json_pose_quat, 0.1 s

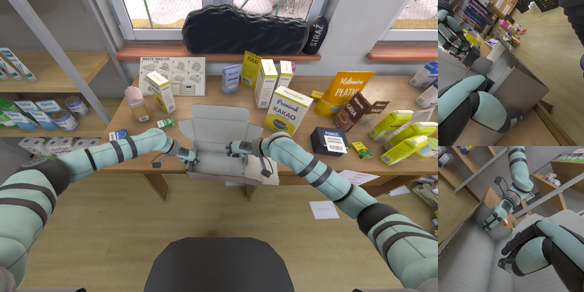R 465 -49 872, 26 25 -93, 29 90 32, 4, tips 12 30 104, 18 47 106, 3 45 106. L 479 120 778, 11 -5 -99, 5 100 -4, 3, tips 13 -29 103, 17 -44 106, 4 -45 105. Base. Head 0 48. Camera 116 0 1397, 60 0 -80, 0 -100 0
{"right": {"position": [0.465, -0.049, 0.872], "rotation": [0.110, 0.166, 0.969, 0.149], "gripper": 0.004, "thumb": [0.012, 0.030, 0.104], "index": [0.018, 0.047, 0.106], "middle": [0.003, 0.045, 0.106]}, "left": {"position": [0.479, 0.120, 0.778], "rotation": [0.054, 0.024, 0.998, -0.023], "gripper": 0.003, "thumb": [0.013, -0.029, 0.103], "index": [0.017, -0.044, 0.106], "middle": [0.004, -0.045, 0.105]}, "base": [0.000, 0.000, 0.000], "head": [0.002, 0.839]}

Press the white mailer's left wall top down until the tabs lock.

{"right": {"position": [0.451, -0.022, 0.878], "rotation": [0.091, 0.195, 0.952, 0.219], "gripper": 0.000, "thumb": [0.012, 0.034, 0.104], "index": [0.018, 0.042, 0.106], "middle": [0.003, 0.042, 0.106]}, "left": {"position": [0.479, 0.121, 0.767], "rotation": [0.054, 0.024, 0.998, -0.024], "gripper": 0.000, "thumb": [0.019, -0.062, 0.084], "index": [0.016, -0.020, 0.092], "middle": [0.004, -0.032, 0.097]}}
